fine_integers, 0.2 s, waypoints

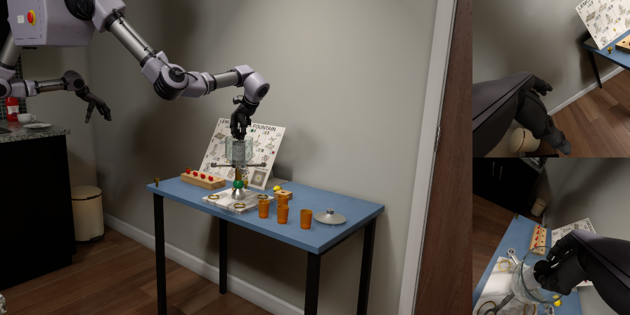R 491 -432 273, 0 -1 -100, 36 93 -1, 34, tips 15 22 124, 23 71 125, 5 71 125, -11 40 66, -27 38 60. L 345 343 269, 0 0 -100, -100 0 0, 96, tips 15 12 123, 26 -105 124, 5 -106 125, -16 -106 122, -40 -102 103. Base. Camera -673 -1414 562, 74 63 -24, 65 -76 1
49131,-43188,27332,5818,30835,-129,3370,1526,2243,12391,2264,7105,12530,500,7121,12500,-1130,3995,6579,-2712,3798,5964,34549,34338,26924,-22208,22207,1,9600,1502,1198,12309,2592,-10543,12444,500,-10619,12530,-1612,-10633,12168,-3972,-10202,10318,0,0,0

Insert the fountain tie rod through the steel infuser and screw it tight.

49125,-43107,27440,-1659,31375,-63,3371,1535,2252,12393,2257,7054,12480,500,7198,12513,-1154,4009,6539,-2744,3809,5926,34583,34377,26951,-22209,22208,1,9600,1502,1197,12309,2592,-10542,12444,500,-10618,12530,-1612,-10633,12168,-3972,-10202,10319,13,-22,0
